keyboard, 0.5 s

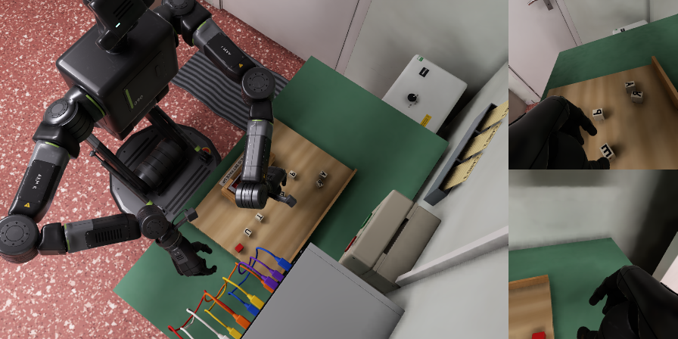R -80 1306 238, 50 85 16, 30 0 -96, 19, tips 15 23 124, 15 71 126, 6 43 74, -10 40 66, -22 39 60. L 126 1361 463, 26 96 -8, -31 0 -95, 19, tips 15 -23 125, 15 -71 126, 6 -43 74, -10 -40 66, -22 -39 60. Base. Camera 2246, 3 93 36, 100 -3 0

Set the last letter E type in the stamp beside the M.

L> d6 f11 s4 q9 j1 x1
